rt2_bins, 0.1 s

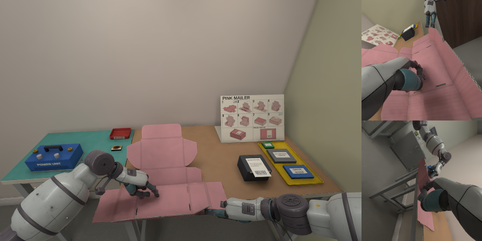R 583 -109 26, 48 25 -84, -9 97 24, 0, tips 44 96 117, 41 136 149, 8 50 80. L 590 268 17, -2 3 -100, -47 88 3, 0, tips 45 -96 117, 40 -136 149, 8 -50 80. Base. Head 9 32. Camera 191 14 686, 84 14 -53, 16 -99 0

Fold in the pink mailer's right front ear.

0 134 136 132 128 128 128 255 128 128 128 128 128 128 128 128 128 128 128 128 128 128 128 255 128 128 128 128 127 128 128 128 128 128 128 128 128 128
